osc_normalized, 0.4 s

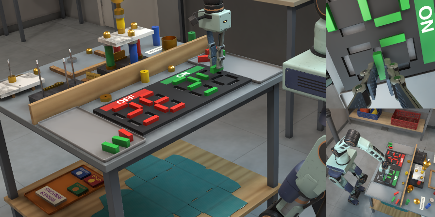R 474 15 74, 0 -1 -100, 100 -2 0, 15. Base. Camera -705 1305 750, 68 -59 -43, -68 -72 -8

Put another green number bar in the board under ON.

[-0.002, 0.011, -0.032, 0.009, 0.006, 0.004, 0.88, 0.000, 0.000, 0.000]
